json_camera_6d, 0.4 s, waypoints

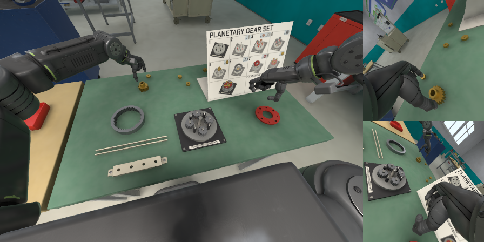R 268 -86 413, 0 54 84, -74 -57 36, 26, tips 14 13 90, 13 66 92, 5 37 62, -8 34 55, -18 33 49. L -202 -230 601, 1 55 83, -33 79 -52, 43, tips 13 -1 105, 12 -77 105, 5 -36 62, -8 -34 55, -18 -33 50. Base. Head -13 57. Camera 480, 0 -54 -84
{"right": {"position": [0.268, -0.086, 0.413], "rotation": [-0.672, 0.624, -0.397, -0.740, -0.566, 0.363], "gripper": 0.026, "thumb": [0.014, 0.013, 0.090], "index": [0.013, 0.066, 0.092], "middle": [0.005, 0.037, 0.062], "ring": [-0.008, 0.034, 0.055], "little": [-0.018, 0.033, 0.049]}, "left": {"position": [-0.202, -0.230, 0.601], "rotation": [0.942, 0.276, -0.188, -0.334, 0.788, -0.517], "gripper": 0.043, "thumb": [0.013, -0.001, 0.105], "index": [0.012, -0.077, 0.105], "middle": [0.005, -0.036, 0.062], "ring": [-0.008, -0.034, 0.055], "little": [-0.018, -0.033, 0.050]}, "base": [0.000, 0.000, 0.000], "head": [-0.218, 0.993]}

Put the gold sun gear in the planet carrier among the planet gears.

{"right": {"position": [0.268, -0.086, 0.413], "rotation": [-0.672, 0.624, -0.398, -0.740, -0.565, 0.364], "gripper": 0.026, "thumb": [0.014, 0.013, 0.090], "index": [0.013, 0.066, 0.092], "middle": [0.005, 0.037, 0.061], "ring": [-0.008, 0.034, 0.055], "little": [-0.018, 0.033, 0.049]}, "left": {"position": [-0.214, -0.202, 0.666], "rotation": [0.946, 0.273, -0.173, -0.323, 0.794, -0.516], "gripper": 0.043, "thumb": [0.013, -0.001, 0.104], "index": [0.012, -0.078, 0.105], "middle": [0.005, -0.036, 0.062], "ring": [-0.008, -0.034, 0.055], "little": [-0.017, -0.032, 0.049]}, "base": [0.000, 0.000, 0.000], "head": [-0.215, 0.992]}
